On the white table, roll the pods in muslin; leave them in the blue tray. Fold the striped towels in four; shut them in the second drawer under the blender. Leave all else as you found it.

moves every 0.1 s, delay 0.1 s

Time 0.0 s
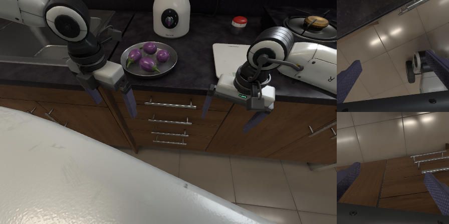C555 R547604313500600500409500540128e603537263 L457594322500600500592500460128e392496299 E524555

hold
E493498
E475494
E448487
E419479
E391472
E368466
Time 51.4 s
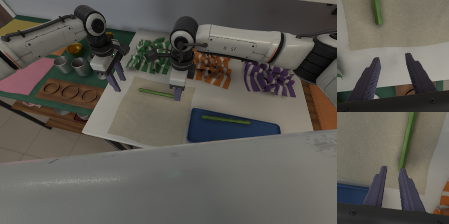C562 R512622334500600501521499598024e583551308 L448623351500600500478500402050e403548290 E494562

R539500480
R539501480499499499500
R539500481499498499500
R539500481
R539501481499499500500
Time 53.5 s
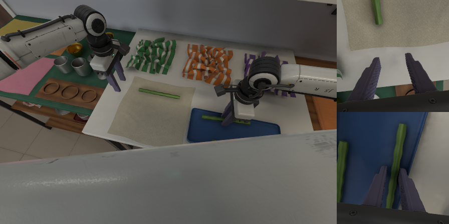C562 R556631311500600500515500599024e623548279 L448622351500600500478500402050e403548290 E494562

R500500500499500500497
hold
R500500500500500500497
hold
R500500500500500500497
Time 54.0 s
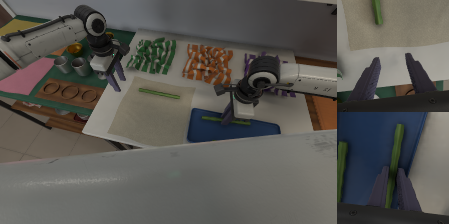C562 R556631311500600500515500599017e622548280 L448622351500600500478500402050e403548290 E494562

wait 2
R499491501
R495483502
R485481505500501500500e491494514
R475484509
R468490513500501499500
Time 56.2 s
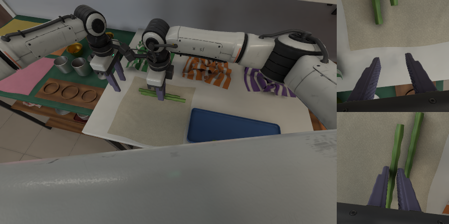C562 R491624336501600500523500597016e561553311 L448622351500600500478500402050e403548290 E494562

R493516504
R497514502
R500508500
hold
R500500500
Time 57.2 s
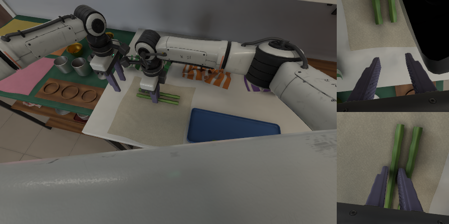C562 R486632338500600500524500597022e556556310 L448622351500600500478500402050e403548290 E494562

R500498500
R501491499
R504482497
R513480491
R523483484
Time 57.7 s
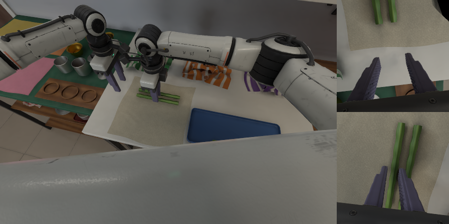C562 R488626337500600501524499597022e558554310 L448623351500600500478500402050e403548290 E494562

R530489479
R534493477499500500503
R536497475
R536500475
R536501475499501499500
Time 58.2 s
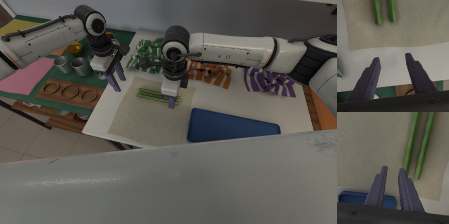C562 R506622324499600501524500597022e578553309 L448622351500600500478500402050e403548290 E494562

R536500475
R536500475
R536501474
R536501474
R536500475500500499503
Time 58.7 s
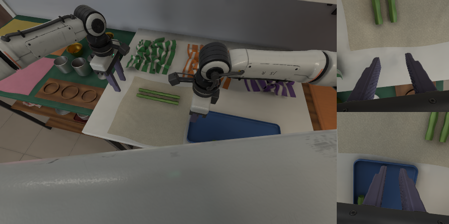C562 R526622310500600500525500597025e598552300 L448622351500600500478500402050e403548290 E494562

R536500476
R536500475499501500500
R536500475
R536501475
R535502475
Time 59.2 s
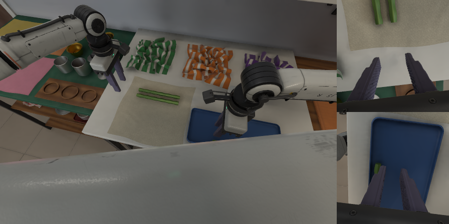C562 R546622296500600501526499597028e618549285 L448622351500600500478500402050e403548290 E494562

R535503476
R527505483
R512504493499501499500
hold
hold
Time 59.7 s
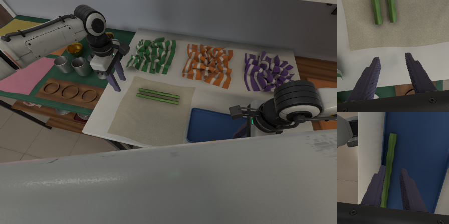C562 R559623287500600500526500596028e630543267 L448622351500600500479500402050e403548290 E494562

R500500500
hold
R501500500
R503502498498499501500
R506503496496499502500
R507504495495500502500
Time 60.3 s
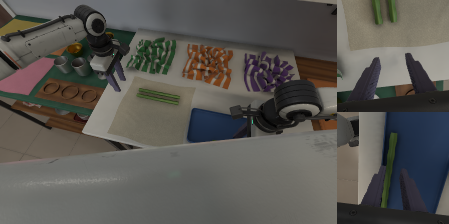C562 R560624286499600497526503597028e631543267 L448622351500600500478500402050e403548290 E494562

R507504495495500501500
R507504495495500501500
R507504496495500501500
R504505497
R501506499
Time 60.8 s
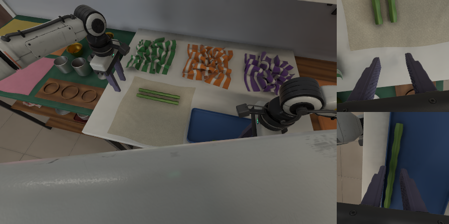C562 R564626284497599488526512596028e632541263 L448622351500600500478500402050e403548290 E494562

R500507500
R500506501
R500504502
R501501504
R501500505
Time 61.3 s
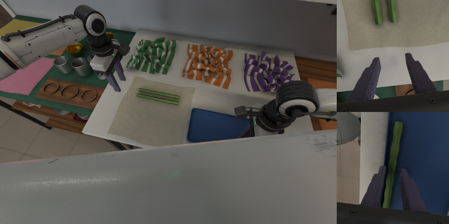C562 R564629284497599488525512596028e632542263 L448622351500600500478500402050e403548290 E494562

R501500505
R501500505
R501500504
R501502503
R501503502
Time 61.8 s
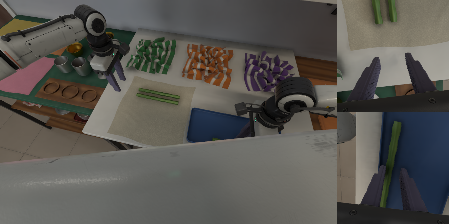C562 R565629287497599488525512596028e632542264 L448622351500600500478500402050e403548290 E494562

R500504501
R500504501
R500503501
hold
hold
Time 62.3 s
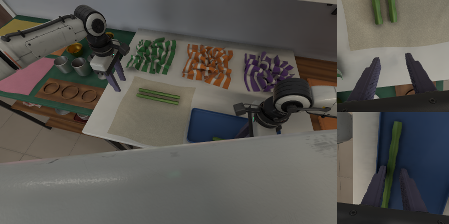C562 R565631288497599488525512596028e632543264 L448622351500600500478500402050e403548290 E494562

hold
R500500500500500500497
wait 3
R500500500500500500497
hold
R500500500500500500497
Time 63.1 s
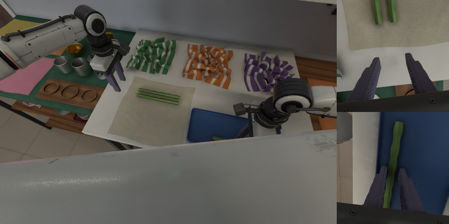C562 R565631288497599488525512596023e632543264 L448622351500600500478500402050e403548290 E494562

hold
R500500500500500500497
hold
R500500500500500500497
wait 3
R498491501
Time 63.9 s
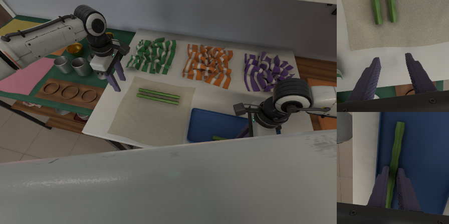C562 R565631288497599488525512596016e632543264 L448622351500600500478500402050e403548290 E494562

R494482504
R485482510e493499517
R475486517501499500500
R469491522
R466496523501500499500
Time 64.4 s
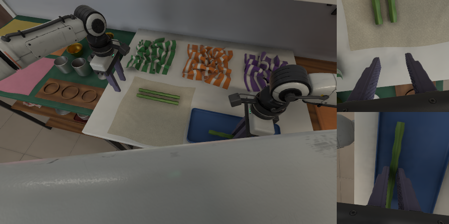C562 R558624292497599489525511596016e628543272 L448623351500600500478500402050e403548290 E494562

R465498524502500499500
R465499524502500500500
R465500524502500500500
R466500524502500500500
R465500524502499500500
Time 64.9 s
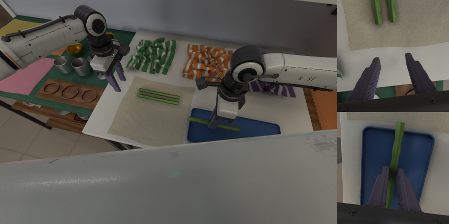C562 R539623305499600491525509596016e612550291 L448623351500600500478500402050e403548290 E494562

R465500524502499500500
R465500524502500500500
R465500524503500500500e466499519
R465500524
R465499524502500501500
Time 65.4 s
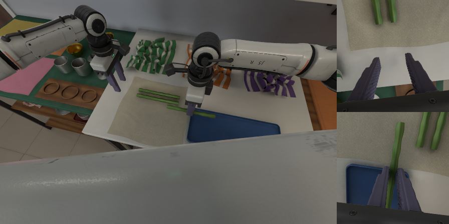C562 R519623319500600494524506597016e592552304 L448623351500600500478500402050e403548290 E494562

R465500524502500501500
R466500524502499500500
R466501524503499500500
R466502524
R468504522502500500500
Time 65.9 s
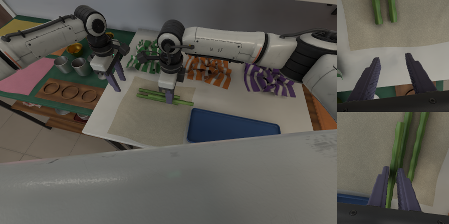C562 R500623332500600497523503597016e571551311 L448623351500600500478500402050e403548290 E494562

R472507519502500500500
R482511513
R491513506
R497509502
hold
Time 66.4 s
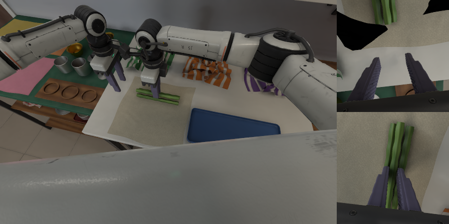C562 R487628341500600499523501597016e555552311 L448623351500600500478500402050e403548290 E494562

R500499500501500500500
R500499500
R500500501500500500510
hold
hold
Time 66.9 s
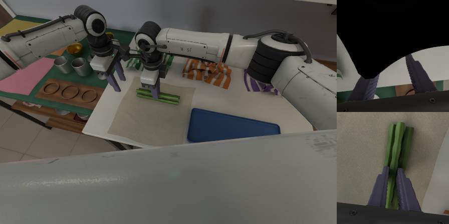C562 R487628341500600500523500597016e555553311 L448623351500600500478500402050e403548290 E494562

hold
hold
hold
R501499500
R503493500
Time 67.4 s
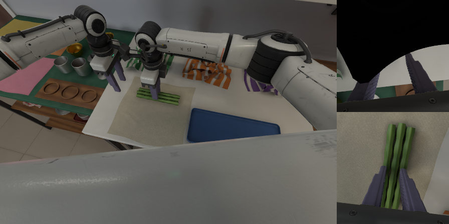C562 R487628341500600500523500597026e555553311 L448623351500600500478500402050e403548290 E494562

R506488502500500500503
R515490504
R524494505500500500506 L502501501500500500497
R528497507 L507502505
R528499507 L513504509
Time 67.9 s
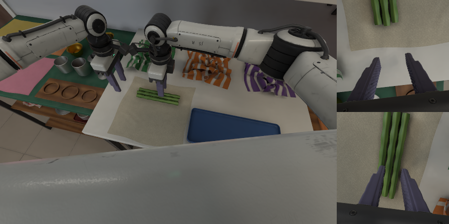C562 R495624343500600500523500597032e562551312 L449623351500600500479500402048e403548291 E494562

R528500507 L516505511
R528500507500500500505 L516506512500501501495
R528500507 L515505512
R528502507 L515505511
R525506506 L516505511
